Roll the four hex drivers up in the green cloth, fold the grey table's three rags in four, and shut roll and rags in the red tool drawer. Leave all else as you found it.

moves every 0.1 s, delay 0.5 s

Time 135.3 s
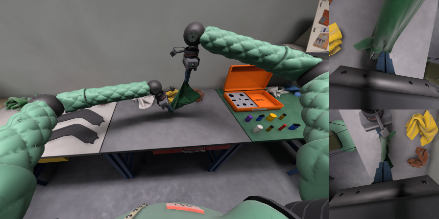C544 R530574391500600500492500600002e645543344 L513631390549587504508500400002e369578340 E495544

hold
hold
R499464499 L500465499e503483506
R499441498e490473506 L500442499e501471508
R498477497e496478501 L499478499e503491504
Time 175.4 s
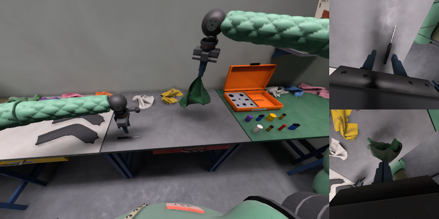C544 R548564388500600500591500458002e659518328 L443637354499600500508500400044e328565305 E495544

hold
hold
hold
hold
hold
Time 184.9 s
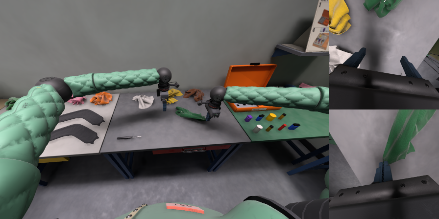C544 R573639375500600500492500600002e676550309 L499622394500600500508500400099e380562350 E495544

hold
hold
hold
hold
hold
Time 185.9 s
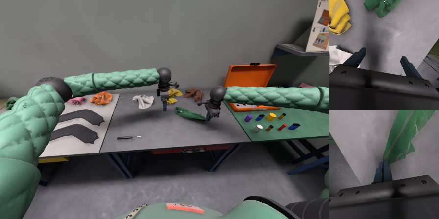C544 R573639375500600500492500600002e676550309 L499622394500600500508500400099e380562350 E495544

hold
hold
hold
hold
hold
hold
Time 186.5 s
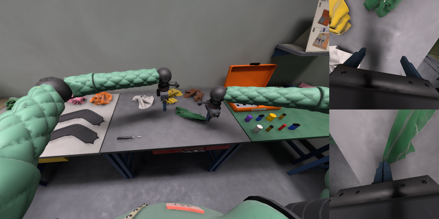C544 R573639375500600500492500600002e676550309 L499622394500600500508500400099e380562350 E495544

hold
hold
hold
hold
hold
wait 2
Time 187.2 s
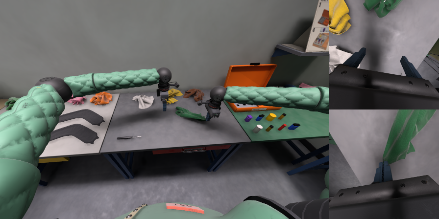C544 R573639375500600500492500600002e676550309 L499622394500600500508500400099e380562350 E495544

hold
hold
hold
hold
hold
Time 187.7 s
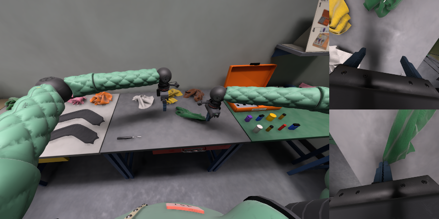C544 R573639375500600500492500600002e676550309 L499622394500600500508500400099e380562350 E495544

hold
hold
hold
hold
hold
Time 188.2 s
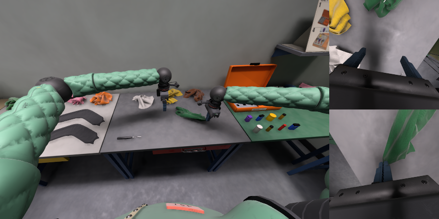C544 R573639375500600500492500600002e676550309 L499622394500600500508500400099e380562350 E495544

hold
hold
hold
R499499499502500500500 L504498499500502500500
R500499498503499501500 L509498500500504500496
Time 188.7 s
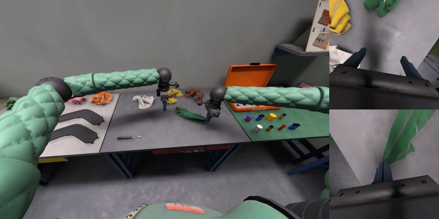C544 R573639375500600500492500600002e676550309 L499622394500600500508500400099e380562350 E495544

R501499498505499503500 L518498501500508500500e522499510
R501499498507499504500 L526499502500512500491
R501499497509499505500e506500488 L534499503501516500500
R501498497511499505500 L537500503501517500496
R500498497511499506500 L537500503500518500500
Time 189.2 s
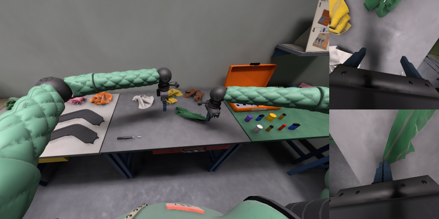C544 R573640375499600501492499600002e676550308 L500622394500600500506500400099e382562351 E495544

R500498497511499506500 L536501503500519500495
R501498497511499506500 L534502503500519499500
R501498497512499506500 L533503502501519499495e536502509
R501498497512499506500 L532503502501519500500
R501498497511499505500 L531502502501519500495
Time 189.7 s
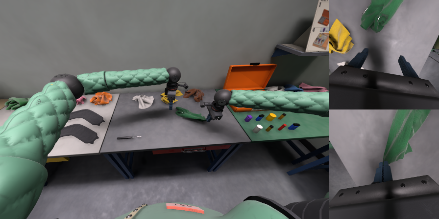C544 R574640374492598515491484598002e681550298 L515623396500600500482500402086e397561357 E495544

R501498497510499505500 L529503502500518500500
R500498498509499504500 L528504502500518499495
R499498498506499503500 L526505502500518499500
R499498498504499502500 L525505501501519500496
L524506501501519500500e532502503
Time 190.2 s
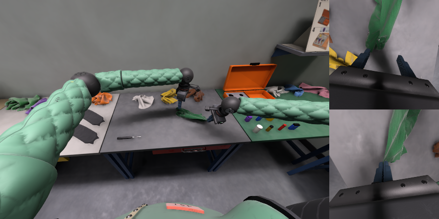C544 R575640373481592534492464593002e686552287 L533624398500600500450500413071e413562361 E495544

L524505500500519500495
L523506501500519499500
L521506501500518499495
L519507501501518500500
L518507501501518500497
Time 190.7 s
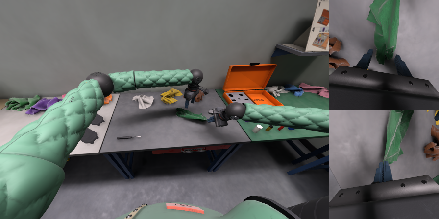C544 R575639373475586544493453588002e687553281 L547628399500600500425500434062e427563363 E495544

L517507500500517500500
L515509499500515500500
L514513497500512500500
L513516496501510499500e521509498
L511516496501508499500
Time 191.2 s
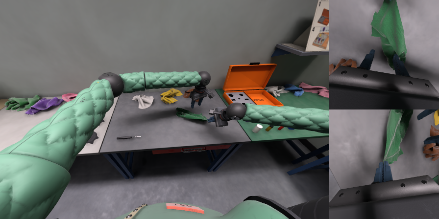C544 R575639373475586544493453588002e687553281 L558631400500600500407500463049e438564363 E495544

L508514497500507500497
L505511497500505500500
L503506497500504500500
L501501498
hold
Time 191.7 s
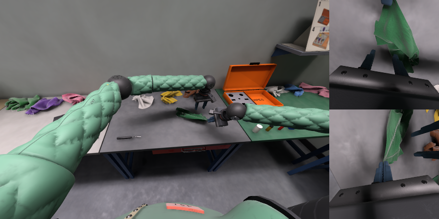C544 R575639373475586544493453588002e687553281 L566639400500600500401500485049e446567363 E495544

hold
hold
hold
hold
L499500499
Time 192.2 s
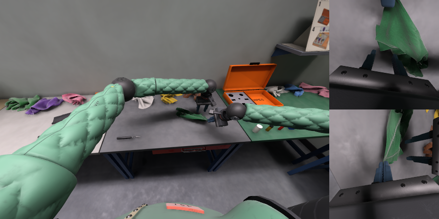C544 R574639373475586544493453588002e687553281 L568643399500600500400500492046e448569362 E495544

L500503498500500499497
L501507498
L502510497
L502513497501500500496
L503514496501500500494
L503514496
L502512497
L500508498
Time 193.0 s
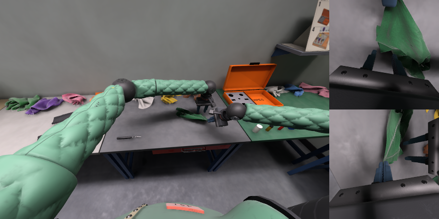C544 R575639373475586544493453588002e687553281 L569646399501600500400500492043e449571362 E495544

L500504498
L500501498
hold
L499499499500500500497
hold
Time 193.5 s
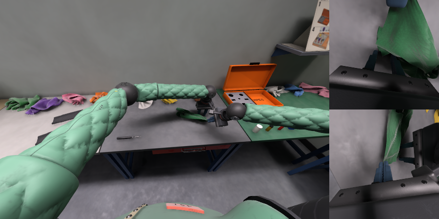C544 R574639373475586544493453588002e687553281 L570653398500600500400500492037e450575361 E495544

hold
hold
hold
hold
L499498499500500500495
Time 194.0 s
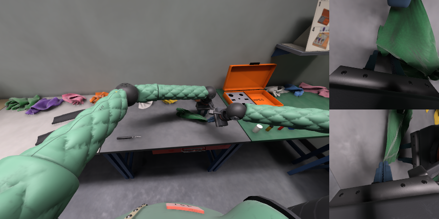C544 R574639373475586544493453588002e687553281 L571654397500600500400500492034e451576361 E495544

hold
L499498499500500500493
hold
L499498499500500500495
hold
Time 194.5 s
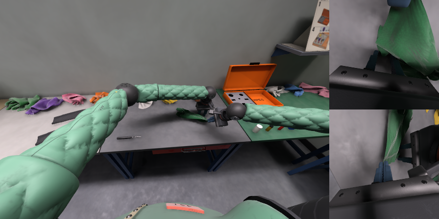C544 R574639373475586544493453588002e687553281 L571654397500600500400500492034e451576361 E495544

L498498499
hold
hold
hold
L499499499
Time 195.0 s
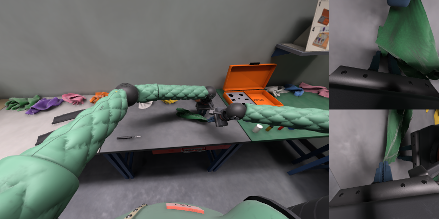C544 R574639373475586544493453588002e687553281 L570654397500600500400500492022e451576361 E495544

hold
hold
hold
hold
hold
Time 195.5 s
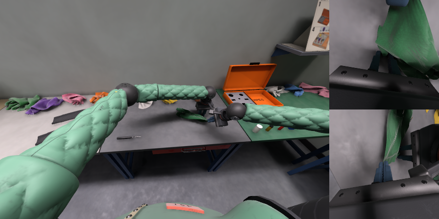C544 R574639373475586544493453588002e687553281 L570654397500600500400500492022e450576361 E495544

hold
hold
hold
hold
hold
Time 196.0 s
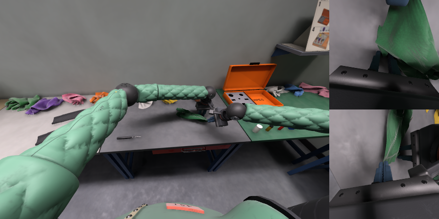C544 R574639373475586544493453588002e687553281 L570654397500600500400500492022e450576361 E495544

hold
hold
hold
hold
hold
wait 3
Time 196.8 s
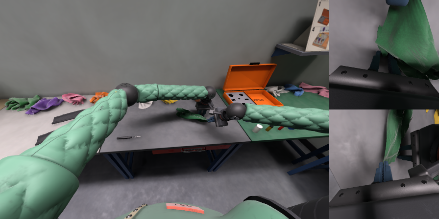C544 R574639373475586544493453588002e687553281 L570654397500600500400500492022e450576361 E495544

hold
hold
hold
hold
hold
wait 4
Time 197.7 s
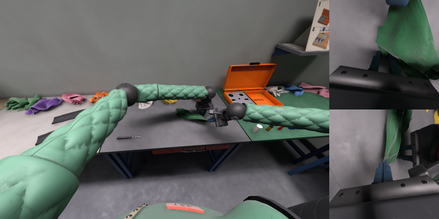C544 R574639373475586544493453588002e687553281 L570654397500600500400500492022e450576361 E495544

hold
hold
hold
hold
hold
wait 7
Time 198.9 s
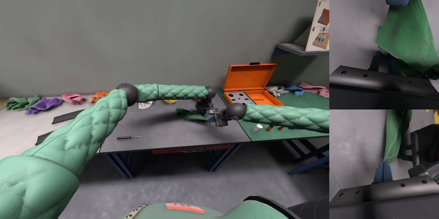C544 R574639373475586544493453588002e687553281 L570654397500600500400500492022e450576361 E495544

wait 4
L499498499500500500490
L499498499500500500490
L499498499500500500490
hold
L499498499500500500497
L499498499500500500496
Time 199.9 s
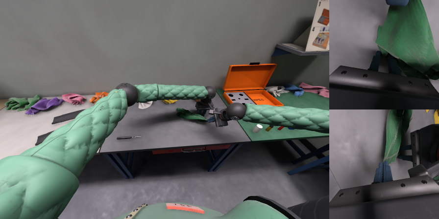C544 R574639373475586544493453588002e687553281 L570654397500600500400500492022e450576361 E495544

L498498499
hold
hold
L499499498501500500494
hold
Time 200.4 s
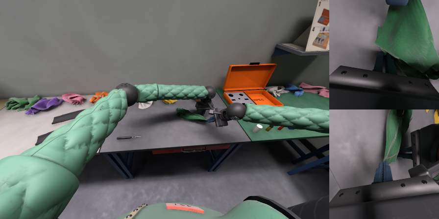C544 R574639373475586544493453588002e687553281 L570654398500600500400500492006e450576361 E495544

hold
hold
hold
hold
L498499499
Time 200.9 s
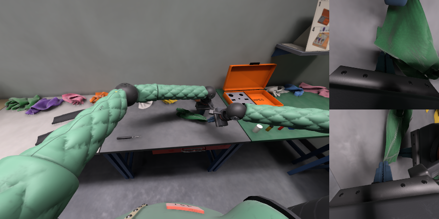C544 R574639373475586544493453588002e687553281 L570654397500600500400500492002e450576361 E495544

hold
hold
hold
hold
hold
hold
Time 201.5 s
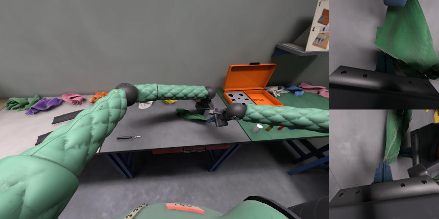C544 R574639373475586544493453588002e687553281 L570654397500600500400500492002e450576361 E495544

R500498498 L500497500
L500495500
R501497496499501499500 L501492501e507497499
R501497495498501499500 L501489502e507496499
R501497494498501498500 L501486504e510495500
R501497494497500498500 L502485504
R502496494497500498500 L502486505
R503496494497501499500 L502487505
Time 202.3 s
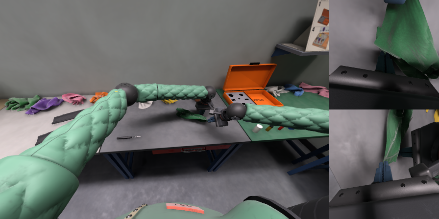C544 R575639372475586544493453588002e687553281 L570653398500600500400500492002e450575361 E495544

R502497493497501498500 L501488506
R502497493497500498500 L502488507
R502496493497500498500 L501489508
R502496493497501498500 L501490509
R502497492497501498500 L501490509
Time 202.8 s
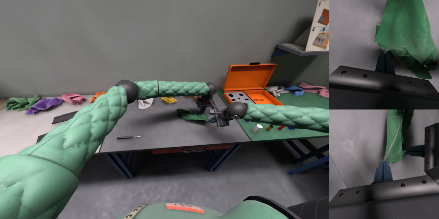C544 R576638370478589540492458590002e687552280 L571647400500600500400500492002e452571362 E495544

R502497493497501498500 L501491510
R503497493497500498500 L501491511
R502496493497500498500 L501491511
R502497493497501498500 L501492512
R502496493497501497500 L501492512500500499500
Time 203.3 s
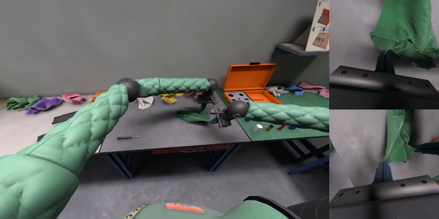C544 R578637367482592535493463593002e688552279 L572642405500600500400500492002e454569362 E495544

R503497493497501498500 L500493513e515497498
R502496493497500498500 L500494513e517497498
R502497493497500498500 L500494514e518500497
R501497494497500498500 L500495512
R501497495498501499500 L499496509
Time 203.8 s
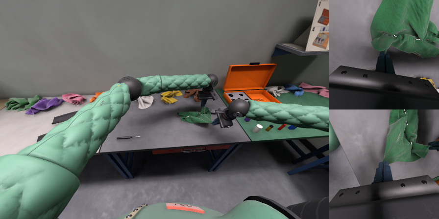C544 R579637364485594530492468595002e688551279 L573639411500600500400500492002e457567362 E495544

L499498505
R500498497499500499500
hold
hold
hold
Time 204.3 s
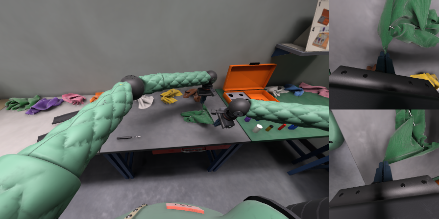C544 R581636361488596526492473596002e688551279 L573637418500600500400500492002e460566361 E495544

hold
R500499498 L500498500
R502499498 L502498500
R506500499499500500500 L505498499
R509501500 L507498499
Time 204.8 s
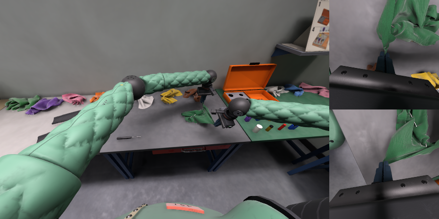C544 R581636361489596525492474596002e688551279 L574637419501600500400501492002e460566361 E495544

R511502500 L509499500
R512502500498500499500 L510501500
R513502501 L511502499
R513503501498500499500 L511502499
R512504500 L510502499
R511504500498500499500 L511502498
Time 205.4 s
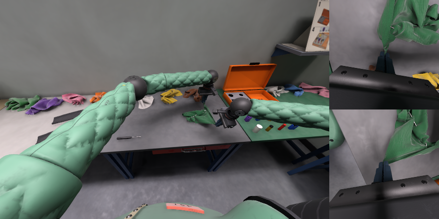C544 R585637362489596525492475596002e689551276 L577637419500600500400500492002e464566360 E495544

R510504500 L510503498
R510504500498500499500 L509503499
R510505500 L509504499
R510506500499501498500 L510504498
R509506500499501498500 L509505498
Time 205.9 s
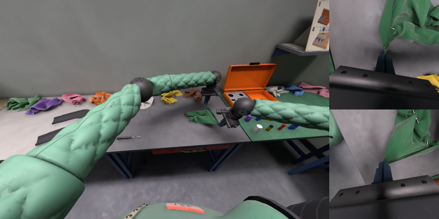C544 R591639363490597522492477597002e689551273 L583639419500600500400500492002e471568359 E495544

R509506500499500498500 L509506498
R509507500499500498500 L508507498
R509508499499501497500 L508508498
R508508499 L508509498e527506489
R507509500500500498500 L508509498e527508488
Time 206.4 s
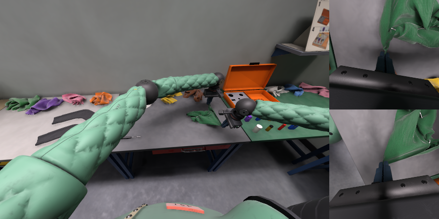C544 R596642363493598520492480598002e689551271 L588642419500600500400500492002e477570356 E495544

R506508499499500498500 L505506499e523519487
R504507499499500498500 L502505498e519530486
R502503499 L499504499e516525487
R500500499500500499500 L498501499
hold
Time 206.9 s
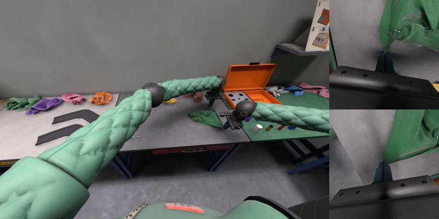C544 R601647364496598518492481598002e689552271 L593648419500600500400500492002e484572354 E495544

hold
hold
hold
hold
R499499499500500500528 L499498499500499500528
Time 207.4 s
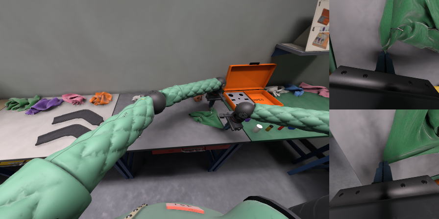C544 R602650364498598518492482598002e689552272 L593649419500600500400500492002e485580351 E495544

hold
L499498498
hold
hold
hold
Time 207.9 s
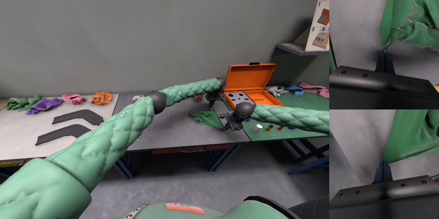C544 R602650364498598518492482598002e689552272 L593649419500600500400500492002e485580351 E495544

hold
hold
hold
hold
R500497499 L498497499
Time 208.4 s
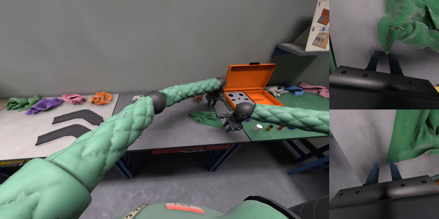C544 R602650364498598518492482598030e689552272 L593649419500600500400500491030e485580351 E495544

R500494500 L498494498
R501489500500500500505 L496489498500500500504
R502484501 L494483498
R504480501500500500508 L491479498500500500505
R505478502 L489477497
R504481502 L487481497500498500503
R502485503 L487489497500493500500
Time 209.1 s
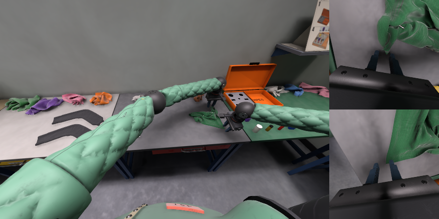C544 R603649364498598518492482598030e689552271 L593648418500600500400500491030e484579352 E495544

R501489503499500499504 L486495497500487500503
R501491503498500499500 L487497496500483500500
R500491503497500500500 L486497496500482500500e495502501
R501491503 L485497495500482500500
R500491503498500500504 L485497494500481500505
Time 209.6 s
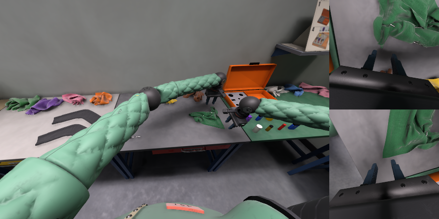C544 R605640365498598517492482598039e690551268 L589640418500600500401500489041e476577355 E495544

R500492503498500499500 L485498493499481500500
R500493503498500499500 L485498493499481500503
R501493503498500500500 L483498494500481500500
R501493504498501500503e498497511 L483497493500482500500
R500493504498501500500e498496512 L483497492500482500500
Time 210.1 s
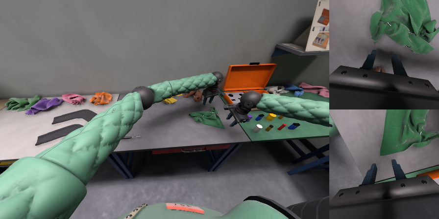C544 R606636367498599514492486599047e690550270 L582639416500600501408500460049e467578357 E495544

R499494504498500499500 L483498491500481500505
R499494504498499499500 L482499491500481500500e489505501
R500494504498500500504 L482498491500481500500e489506500
R500495504498500500500 L481497490500481500500e489507500
R500496504498500500500 L481498489499481500505
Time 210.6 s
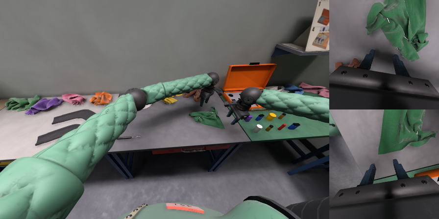C544 R607633370499599510492490599050e689549273 L574639413500600500427500432052e458582358 E495544

R499495505498500499500 L480498490499482500500
R499495505498500499503 L480498489499482500500
R499496505498500499500 L480498488500481500500
R499497505498500500500 L479498487500481500505
R499497506498500500500 L478499487500482501500
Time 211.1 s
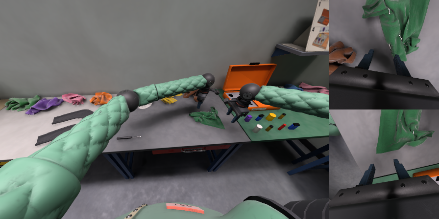C544 R607631372499600507492493599054e689549276 L565638409500600501454501411062e447585359 E495544

R499497506498500500503 L479498488500482501500
R499498505 L481499489500484500500
R499498503499500500500 L485499491499488500500
R499498502 L489498493499492500500
R499498501499500499500 L495498496500495500503
